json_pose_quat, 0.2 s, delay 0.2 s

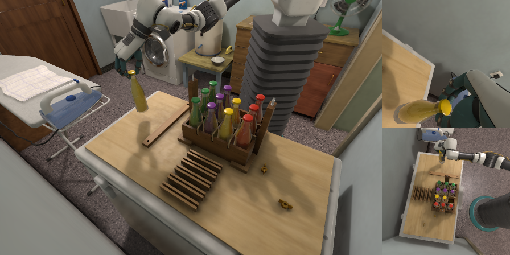R 415 -749 1093, -19 -16 -97, 64 -77 0, 20, tips 15 27 124, 24 61 126, 6 64 125, -10 41 59, -21 40 53. Base. Camera 1053 -531 1425, -71 -1 -70, 2 100 -3
{"arm": {"position": [0.415, -0.749, 1.093], "rotation": [0.042, 0.933, 0.338, -0.119], "gripper": 0.020, "thumb": [0.015, 0.027, 0.124], "index": [0.024, 0.061, 0.126], "middle": [0.006, 0.064, 0.125], "ring": [-0.010, 0.041, 0.059], "little": [-0.021, 0.040, 0.053]}, "base": [0.000, 0.000, 0.000]}

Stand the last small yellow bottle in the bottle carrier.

{"arm": {"position": [0.482, -0.708, 1.163], "rotation": [0.059, 0.883, 0.452, -0.111], "gripper": 0.006, "thumb": [0.017, 0.045, 0.119], "index": [0.022, 0.052, 0.123], "middle": [0.006, 0.057, 0.122], "ring": [-0.011, 0.042, 0.056], "little": [-0.021, 0.041, 0.051]}}
